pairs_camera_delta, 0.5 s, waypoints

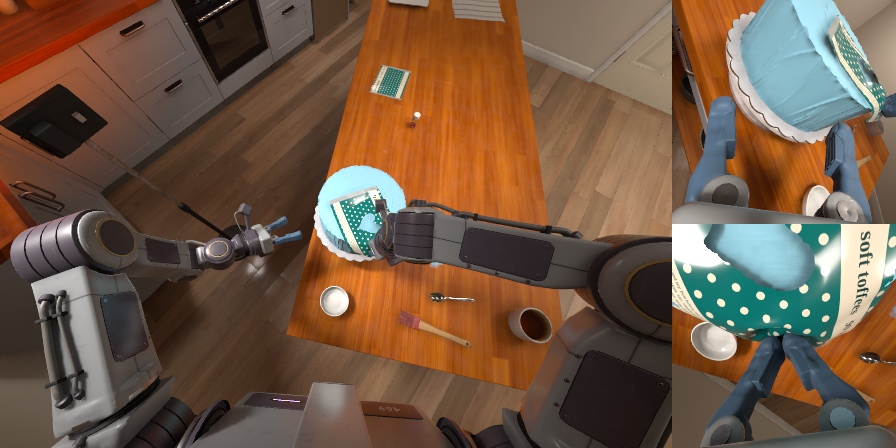R 110 67 557, -3 30 95, 90 -40 16, 0. L -124 12 606, 81 -33 49, 59 44 -68, 72. Base. Camera 727, 0 -36 -93

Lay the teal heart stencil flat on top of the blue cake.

R: position x=+1 y=-2 z=-13 rotation rx=+3.4 ry=-1.5 rz=+0.5 grip=+28 | base forward=+0 left=+0 turn_left=+0.0
